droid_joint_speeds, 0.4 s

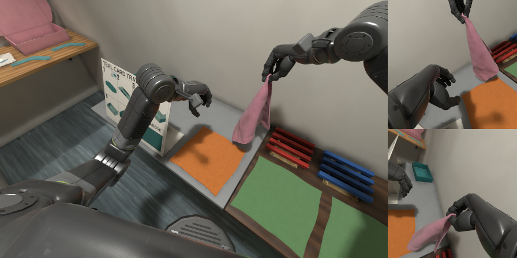R joints 81 41 -60 104 70 -72 30, 522 -105 1156, 9 14 -99, 85 50 15, 0, tips 16 46 122, 25 55 126, 5 52 125, -13 48 122, -27 50 110. L joints 34 18 -22 124 34 -94 20, 455 87 1050, 12 -19 -97, -89 41 -19, 36, tips 15 -21 125, 21 -73 125, 4 -72 125, -13 -73 122, -28 -75 109. Torso joints 359. Base. Head 14 52. Camera 68 18 1443, 59 15 -79, 24 -97 0

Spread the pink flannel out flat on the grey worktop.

[-0.01, -0.08, -0.05, 0.10, -0.47, -0.13, 0.70, 1.00, 0.000, 0.000, 0.000, 0.000, 0.000, 0.000, 0.000, 0.000, 0.000, 0.000, 0.000, 0.000, 0.000, 0.000, 0.000, -0.17, -0.11, 0.08, 0.02, -0.07, 0.00, 0.30, 0.62, 0.000, 0.000, 0.000, 0.000, 0.000, 0.000, 0.000, 0.000, 0.000, 0.000, 0.000, 0.000, 0.000, 0.000, 0.000, 0.000, 0.000, 0.000, 0.000, 0.00, 0.00]
